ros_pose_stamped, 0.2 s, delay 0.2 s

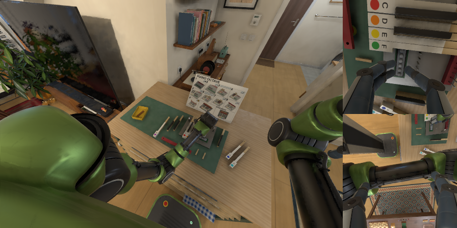R 270 -208 1447, 0 0 -100, 100 0 0, 126, tips 0 -75 146, 12 74 147, -12 74 147. L 586 63 960, -6 2 -100, 100 3 -6, 18, tips 0 18 146, 12 -17 147, -12 -16 147. Base. Head 30 48. Camera 103 39 1663, 58 33 -74, 50 -87 0
right_pose: {position: {x: 0.2702, y: -0.2078, z: 1.4468}, orientation: {x: -0.707, y: -0.707, z: 0.001, w: 0.001}}
right_gripper: {position: 0.1261}
right_thumb: {thumb_x: 0.0000, thumb_y: -0.0748, thumb_z: 0.1456}
right_index: {index_x: 0.0115, index_y: 0.0736, index_z: 0.1467}
right_middle: {middle_x: -0.0115, middle_y: 0.0736, middle_z: 0.1467}
left_pose: {position: {x: 0.5864, y: 0.0632, z: 0.9598}, orientation: {x: -0.697, y: -0.717, z: 0.016, w: 0.029}}
left_gripper: {position: 0.0179}
left_thumb: {thumb_x: 0.0000, thumb_y: 0.0183, thumb_z: 0.1457}
left_index: {index_x: 0.0115, index_y: -0.0169, index_z: 0.1467}
left_middle: {middle_x: -0.0115, middle_y: -0.0165, middle_z: 0.1468}
base: {forward: 0.0000, left: 0.0000, turn_left: 0.000}
head: {pan: 0.523, tilt: 0.838}

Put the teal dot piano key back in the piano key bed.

right_pose: {position: {x: 0.2703, y: -0.2075, z: 1.4467}, orientation: {x: -0.707, y: -0.707, z: 0.001, w: 0.001}}
left_pose: {position: {x: 0.5871, y: 0.0869, z: 0.9807}, orientation: {x: -0.568, y: -0.823, z: 0.021, w: 0.024}}
left_gripper: {position: 0.0172}
left_thumb: {thumb_x: 0.0000, thumb_y: 0.0172, thumb_z: 0.1456}
left_index: {index_x: 0.0115, index_y: -0.0173, index_z: 0.1468}
left_middle: {middle_x: -0.0115, middle_y: -0.0169, middle_z: 0.1469}
base: {forward: 0.0001, left: 0.0000, turn_left: 0.000}
